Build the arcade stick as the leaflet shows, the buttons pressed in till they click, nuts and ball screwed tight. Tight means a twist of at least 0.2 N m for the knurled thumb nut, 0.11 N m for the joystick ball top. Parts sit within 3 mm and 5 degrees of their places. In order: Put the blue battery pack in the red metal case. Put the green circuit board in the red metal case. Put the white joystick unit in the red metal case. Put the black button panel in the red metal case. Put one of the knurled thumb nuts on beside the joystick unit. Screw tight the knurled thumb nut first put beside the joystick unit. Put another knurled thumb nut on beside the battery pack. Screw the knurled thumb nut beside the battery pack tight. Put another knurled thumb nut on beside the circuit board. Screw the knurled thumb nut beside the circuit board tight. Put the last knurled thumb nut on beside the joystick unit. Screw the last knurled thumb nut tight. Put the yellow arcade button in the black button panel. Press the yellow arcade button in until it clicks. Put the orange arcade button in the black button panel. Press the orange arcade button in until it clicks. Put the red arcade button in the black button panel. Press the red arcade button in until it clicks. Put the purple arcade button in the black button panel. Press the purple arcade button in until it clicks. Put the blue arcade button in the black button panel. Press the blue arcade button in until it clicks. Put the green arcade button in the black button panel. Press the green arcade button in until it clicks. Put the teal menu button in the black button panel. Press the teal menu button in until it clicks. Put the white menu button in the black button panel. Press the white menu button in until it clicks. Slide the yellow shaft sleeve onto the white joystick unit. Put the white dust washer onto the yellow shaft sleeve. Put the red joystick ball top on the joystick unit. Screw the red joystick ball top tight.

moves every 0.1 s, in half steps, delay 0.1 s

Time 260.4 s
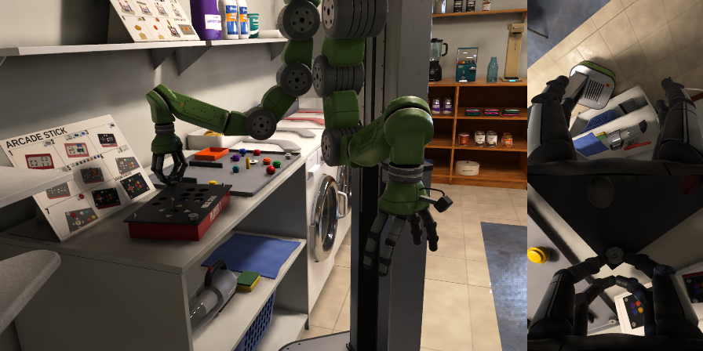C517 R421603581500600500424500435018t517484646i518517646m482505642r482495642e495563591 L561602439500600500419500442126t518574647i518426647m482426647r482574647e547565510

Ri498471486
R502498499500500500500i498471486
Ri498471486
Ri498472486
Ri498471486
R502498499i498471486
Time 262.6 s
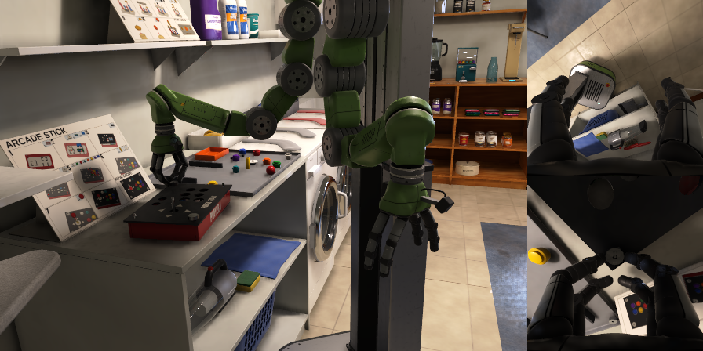C517 R421603581500600500424500435031t518476646i518523646m482516643r482484644e495563590 L561602439500600500419500442126t518574647i518426647m482426647r482574647e547565510

Rm500512503r500488503
Rm500507502r500493502
R504488505500502500500m500504501r500496501
R509466514500506500500r500498501
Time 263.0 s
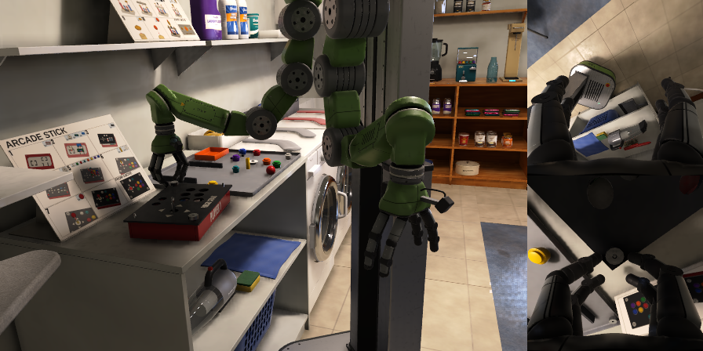C517 R421602582500600500423500436036t519474646i518526647m482525646r482475646e495562591 L561602439500600500419500442126t518574647i518426647m482426647r482574647e547565510

R521462537500518500500
R536480579500536500500
R547498611499548498500
R551504622499554498500
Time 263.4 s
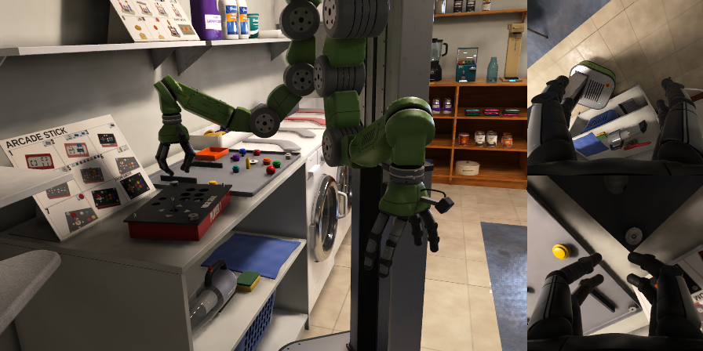C517 R428597597500600500410500456036t519474646i518526647m482526646r482474647e500562595 L562602439500600500419500442126t518574647i518426647m482426647r482574647e547565510

R552504626500556500500
R551504624502554499500
R551504624501554497500
R551504624501556497500
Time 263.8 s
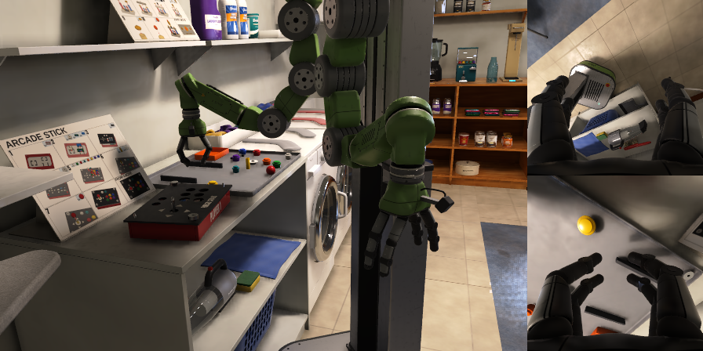C517 R439598624500600499400500495036t519474646i518526647m482526646r482474647e507564601 L562602439500600500419500442126t518574647i518426647m482426647r482574647e547565510

R551504624502556499500
R551504624502554499500
R551504624502554499500
R551504624501556497500
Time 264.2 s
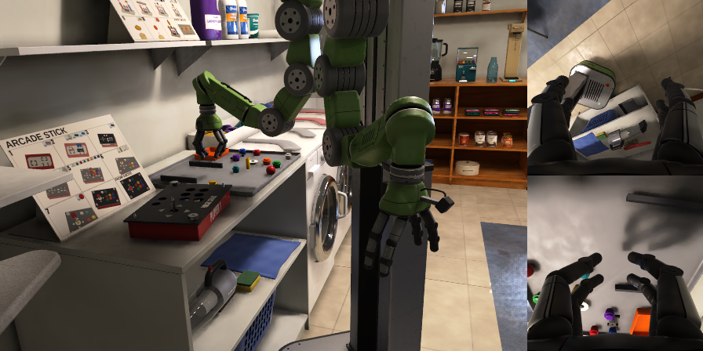C517 R449599650499600499406500535036t519474646i518526647m482526646r482474647e508564609 L562602439500600500419500442126t518574647i518426647m482426647r482574647e547565510

R551502624503556497500
R551502624504554499500
R551502624502554499500
R552502626502556499500
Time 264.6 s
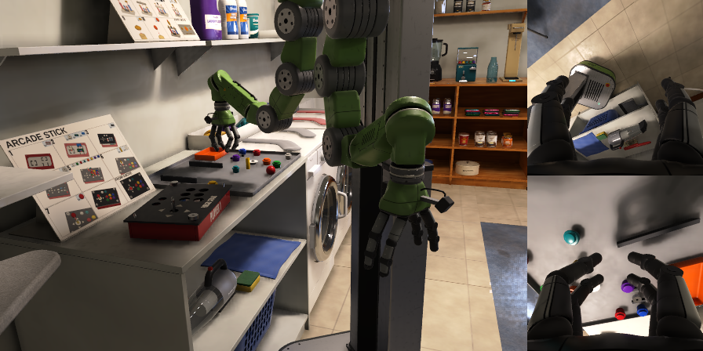C517 R461600680500600499432501574036t519474646i518526647m482526646r482474647e506563621 L562602439500600500419500442126t518574647i518426647m482426647r482574647e547565510

R551502622502556499500
R549502616502552499500
R544500601503544501500
R533498576504534501500
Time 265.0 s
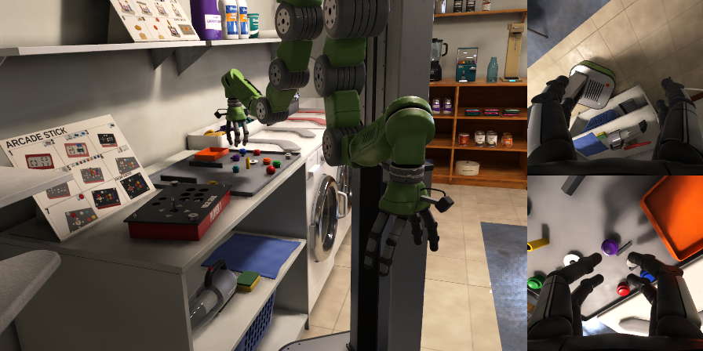C517 R470601702500600498460502591036t519474646i518526647m482526646r482474647e505557637 L562602440500600500419500442126t518574647i518426647m482426647r482574647e547565510

R520498546504522501500
R508498518
R503498503502502499500
hold
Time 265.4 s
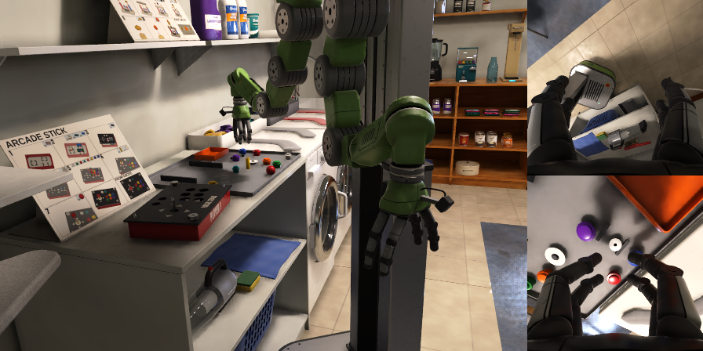C517 R473601708500600500469500595036t519474646i518526647m482526646r482474647e505555641 L562602439500600500419500442126t518574647i518426647m482426647r482574647e547565510

hold
hold
hold
hold
R501498496
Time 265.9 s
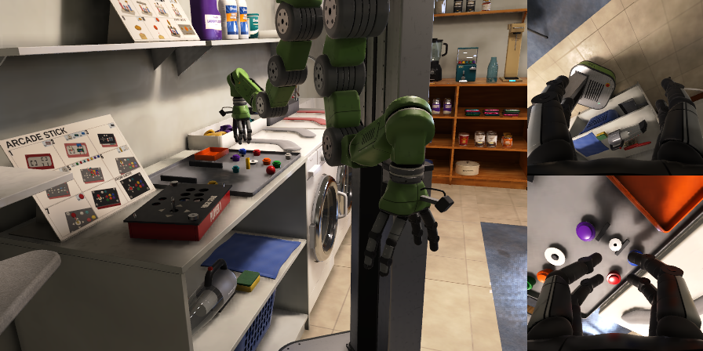C517 R473601709501600500469500595036t519474646i518526647m482526646r482474647e505555641 L562602440500600500419500442126t518574647i518426647m482426647r482574647e547565510

hold
hold
R501498497
hold
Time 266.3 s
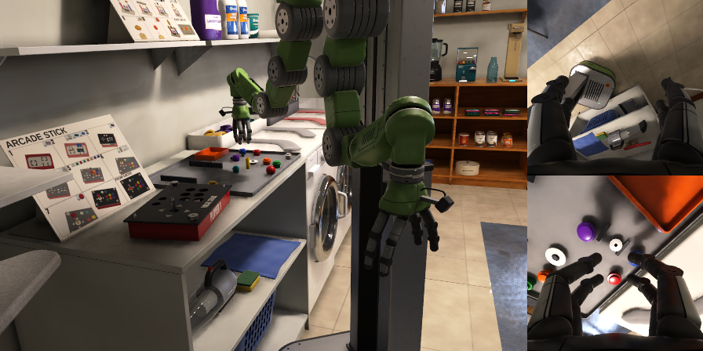C517 R473601708501600500469500595036t519474646i518526647m482526646r482474647e505555640 L562602439500600500419500442126t518574647i518426647m482426647r482574647e547565510

Rt500501500i500498500m500499500r500502500e499512503
R499508498t500507500i500492500m500493500r500508500
R500518500501502502500t500511500i500488500m500489500r500512500
R498522501t500511501i500488500m500489501r500512500
R499526498t500504500i500499499m500496500r500501499
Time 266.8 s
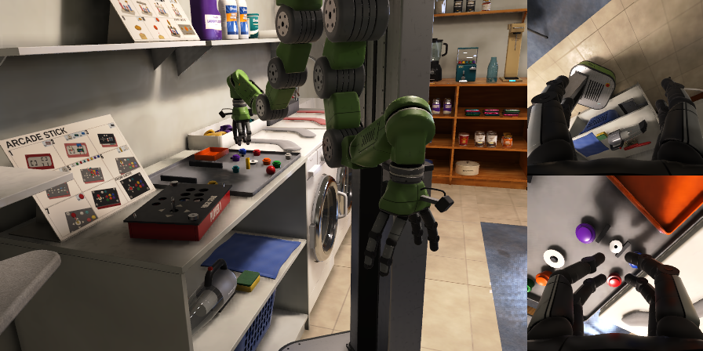C517 R472604708500600500470500595019t519483646i518518647m482518646r482482647e505558640 L562602440500600500419500442126t518574647i518426647m482426647r482574647e547566510

R499524498t500507497i500489496m500490496r500511496
R499520498t500502500i500498500m500498500r500502500
R501518497t500502501i500498501m500497501r500502501
R502518499t500501500i500498500m500498500r500502500
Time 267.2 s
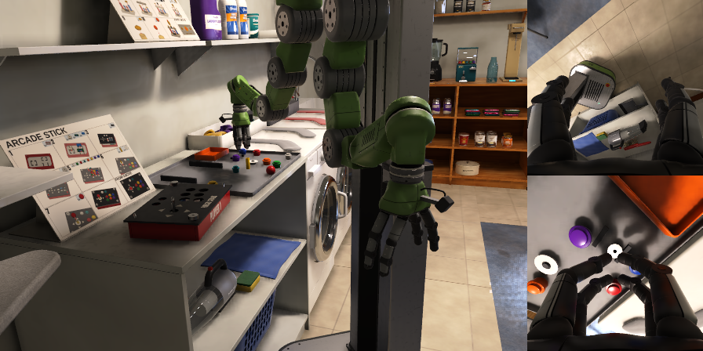C517 R472609708500600500470500595007t519489646i518511645m482512646r482489645e505558640 L562602439500600500419500442126t518574647i518426647m482426647r482574647e547566510

R502518499t500513494i500481491m500481491r500519491
R502516499t500501500i500499500m500498500r500501500
R501508497t500506498i500492497m500491497r500508497
Rt500497502i500505503m500504503r500496503
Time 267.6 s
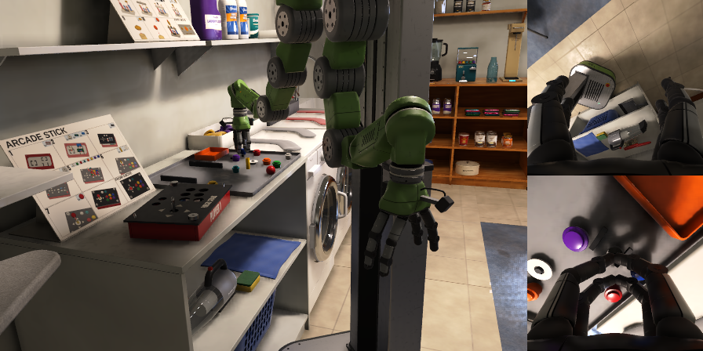C517 R472613708500600500470500595000t519492645i518506644m482507645r482493645e506559639 L562602439500600500419500442126t518574647i518426647m482426647r482574647e547566510

Rm500504502
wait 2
Rr500499500
R502500499
hold
Rt500499500
Ri500502500
hold
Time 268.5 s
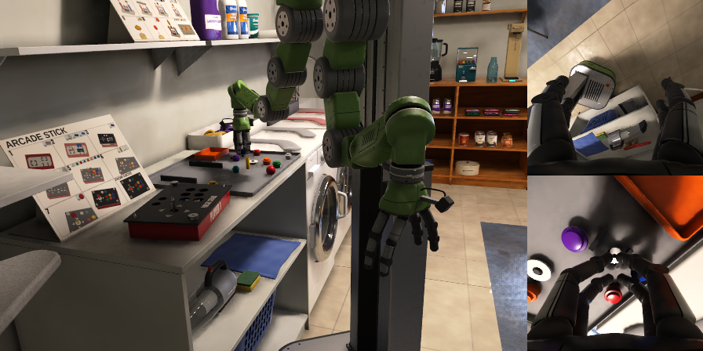C517 R472613708500600500470500595004t519490646i518510646m482510647r482490647e506559639 L562602439500600500419500442126t518574647i518426647m482426647r482574647e547566510

R502498495
R507498489t500499501i500502501
R512498485i500501501
R513500483i500500501
R513500483t500501500i500499500
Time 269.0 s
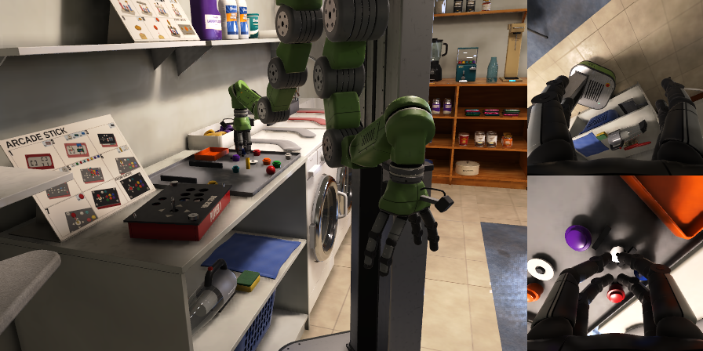C517 R473613707499600500470500595008t519489647i518512647m482510647r482490647e507560637 L562602439500600500419500442126t518574647i518426647m482426647r482574647e547566510

R513502483
R514502485i500498500
R513502483i500498500
R513502483
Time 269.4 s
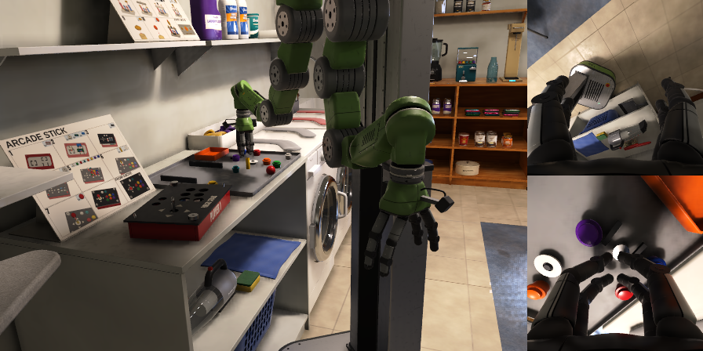C517 R476613703499600501470499595006t519490647i518511647m482510647r482490647e509563634 L562602439500600500419500442126t518574647i518426647m482426647r482574647e547566510

R513502483
R512502481
R513502483i500499500
R511502488i500500499
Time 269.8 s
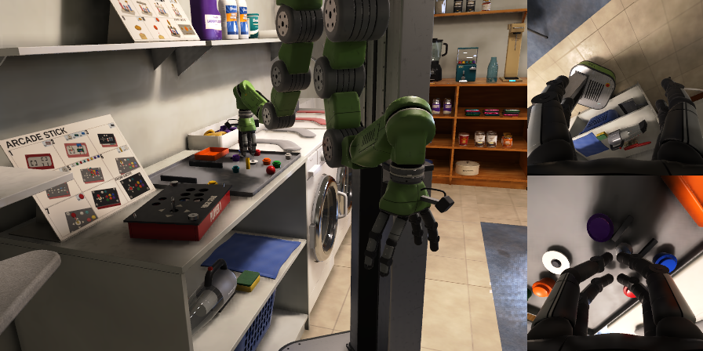C517 R479613700499600500470500595005t519490647i518510647m482510647r482490647e511565630 L562602439500600500419500442126t518574647i518426647m482426647r482574647e547566510

R504498494i500501500
R501498497i500501500
hold
hold
R500476500500494500500t500495500i500505500m500505500r500496500
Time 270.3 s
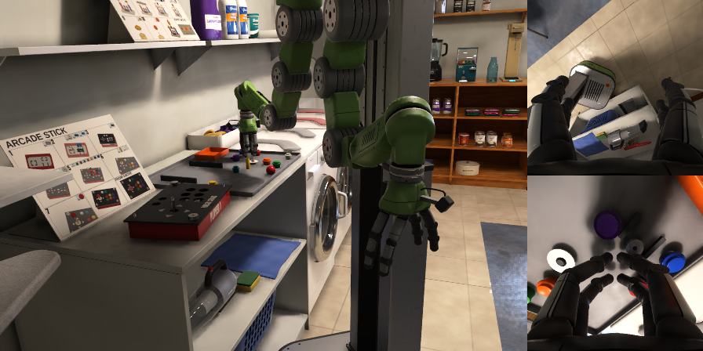C517 R479613699500600500470500595005t519490647i518510646m482510647r482490647e511565630 L562602439500600500419500442126t518574647i518426647m482426647r482574647e547566510

R500456500500484500500t500490500i500510500m500511500r500490500
R499458504500462500500t500485500i500515500m500515500r500485500
R498470507499444498500
R498478507499448498500
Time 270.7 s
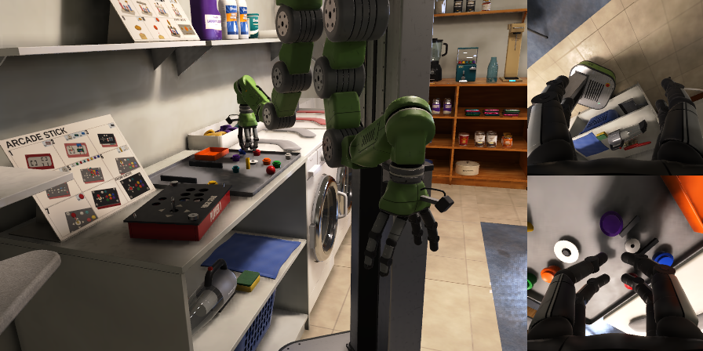C517 R479606700500600500451500587029t519477647i518522647m482522647r482478647e510563632 L562602439500600500419500442126t518574647i518426647m482426647r482574647e547566510

R499486504500462500500
R500492500498480501500
hold
R502498499
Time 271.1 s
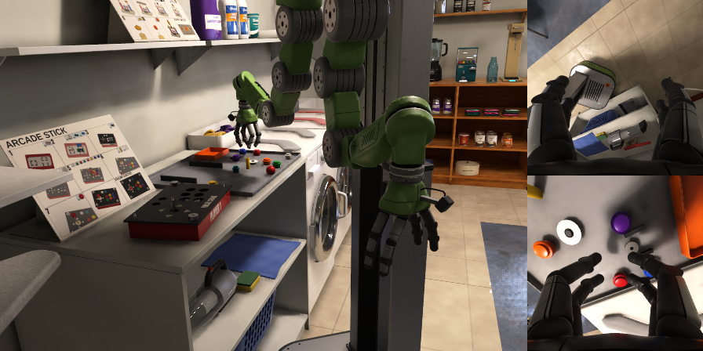C517 R479604701500600499432501573037t519474647i518526647m482526647r482474647e509562634 L562602439500600500419500442126t518574647i518426647m482426647r482574647e547566510

hold
hold
R491492511502504499500t500502500i500499500m500499500r500501500
R481486524502508499500t500501500
R478484527503510501500
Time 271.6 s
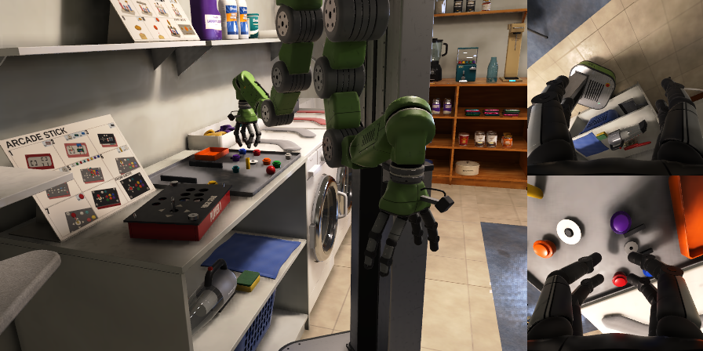C517 R477603703500600500433500574035t519475647i518526647m482526647r482474647e508560636 L562602439500600500419500442126t518574647i518426647m482426647r482574647e547566510

R480486522501508502500
R489492512
hold
hold
